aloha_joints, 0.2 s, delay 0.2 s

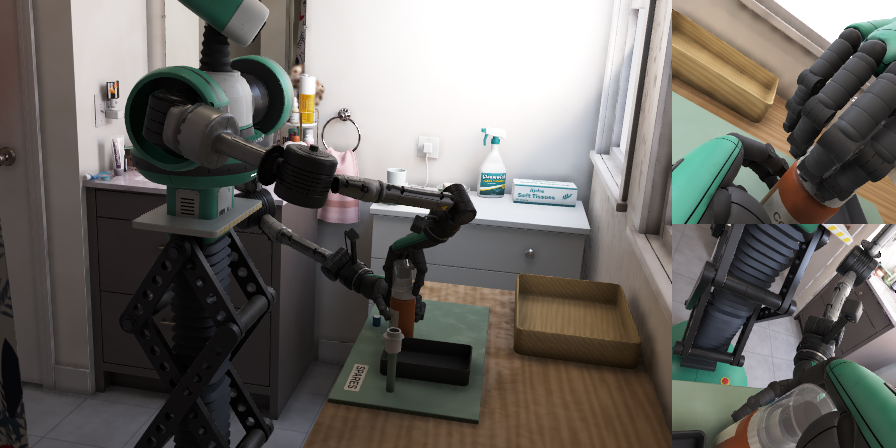R joints 78 19 -93 62 118 -90 -111, 442 -44 978, 0 1 -100, -88 48 0, 40, tips 14 20 124, 21 76 126, 4 74 125, -12 68 122, -28 70 109. L joints -8 11 -32 98 -29 -12 113, 441 -39 914, 40 -86 -33, -91 -42 0, 45, tips 15 -15 124, 24 -74 125, 6 -75 125, -10 -43 56, -22 -42 51. Torso joints 389. Base. Camera 657 -1541 1529, -23 94 -27, 97 25 4
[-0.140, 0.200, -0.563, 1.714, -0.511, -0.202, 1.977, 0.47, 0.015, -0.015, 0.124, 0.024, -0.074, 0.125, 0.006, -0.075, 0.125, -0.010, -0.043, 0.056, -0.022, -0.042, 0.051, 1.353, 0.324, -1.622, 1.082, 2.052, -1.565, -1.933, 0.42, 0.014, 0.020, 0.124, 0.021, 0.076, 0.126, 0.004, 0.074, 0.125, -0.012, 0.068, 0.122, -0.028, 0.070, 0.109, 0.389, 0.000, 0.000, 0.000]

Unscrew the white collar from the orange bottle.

[-0.137, 0.200, -0.564, 1.709, -0.510, -0.202, 1.977, 0.31, 0.018, -0.059, 0.109, 0.021, -0.052, 0.119, 0.005, -0.053, 0.117, -0.011, -0.042, 0.056, -0.021, -0.041, 0.052, 1.399, 0.116, -1.721, 0.896, 1.938, -1.829, -2.451, 0.26, 0.020, 0.059, 0.110, 0.020, 0.050, 0.118, 0.005, 0.059, 0.121, -0.012, 0.068, 0.122, -0.028, 0.070, 0.109, 0.389, 0.000, 0.000, 0.000]
